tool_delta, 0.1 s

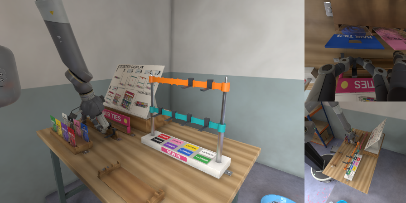R -249 331 759, 16 95 26, -74 -6 67, 5, tips 0 -16 175, 30 112 167, 0 13 178, -30 112 167. Base. Camera 375, 0 25 97, 100 1 0

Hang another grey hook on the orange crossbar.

R488495469499501500495t500505498i500492505m500490497r500492505 B500500500
